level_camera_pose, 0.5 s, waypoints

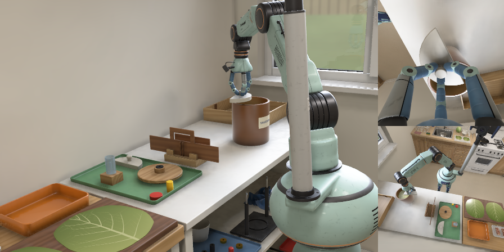R 206 417 1874, 0 100 0, -14 0 99, 15, tips 0 -16 146, 13 7 146, -14 8 146. Base. Camera 666, -1 29 96, 100 5 0
R552604718500600500486500599015t500500500i500500500m500500500 B500500500

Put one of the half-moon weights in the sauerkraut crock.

R569604736501600500511499599000t500514493i483490490m517488489
